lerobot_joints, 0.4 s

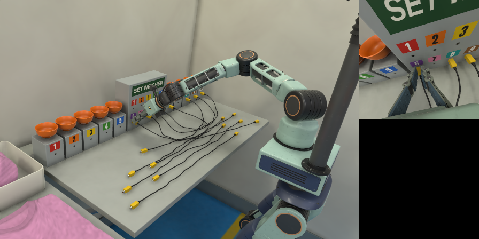R joints 35 80 69 101 -133 55 88, 719 99 887, 71 1 -71, 0 -100 -1, 13. Torso joints 389. Camera -142 1078 1518, 49 -76 -42, -81 -58 11
{"j1.pos": 34.9, "j2.pos": 80.3, "j3.pos": 69.3, "j4.pos": 100.6, "j5.pos": -133.2, "j6.pos": 55.0, "j7.pos": 87.7, "grip.pos": 9, "t1.pos": 388.7}

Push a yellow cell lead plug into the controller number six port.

{"j1.pos": 34.9, "j2.pos": 80.2, "j3.pos": 69.4, "j4.pos": 100.6, "j5.pos": -133.1, "j6.pos": 55.0, "j7.pos": 87.6, "grip.pos": 22, "t1.pos": 388.8}
